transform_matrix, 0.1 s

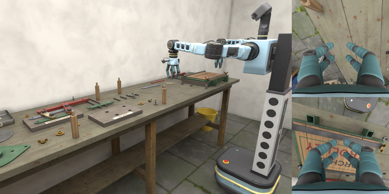R 440 -197 986, 0 0 -100, -24 97 0, 14, tips 19 -15 131, 19 15 131, -19 15 131, -19 -15 131. L 457 481 986, 0 0 -100, 94 -35 0, 30, tips 19 23 131, 19 -23 131, -19 -23 131, -19 23 131. Base. Camera -384 1580 1262, 68 -67 -30, -70 -71 0
right matrix: -0.971 -0.240 0.003 0.440 -0.240 0.971 -0.004 -0.197 -0.002 -0.005 -1.000 0.986; gripper: 0.014; thumb: 0.019 -0.015 0.131; index: 0.019 0.015 0.131; middle: -0.019 0.015 0.131; ring: -0.019 -0.015 0.131
left matrix: 0.352 0.936 -0.003 0.457 0.936 -0.352 0.003 0.481 0.002 -0.004 -1.000 0.986; gripper: 0.030; thumb: 0.019 0.023 0.131; index: 0.019 -0.023 0.131; middle: -0.019 -0.023 0.131; ring: -0.019 0.023 0.131
base: 0.000 0.000 0.000

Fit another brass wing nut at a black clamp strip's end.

right matrix: -0.971 -0.241 0.003 0.440 -0.241 0.971 -0.004 -0.196 -0.002 -0.004 -1.000 0.986; thumb: 0.019 -0.016 0.131; middle: -0.019 0.016 0.131
left matrix: 0.352 0.936 -0.003 0.457 0.936 -0.352 0.002 0.481 0.001 -0.004 -1.000 0.986
base: 0.000 0.050 0.001
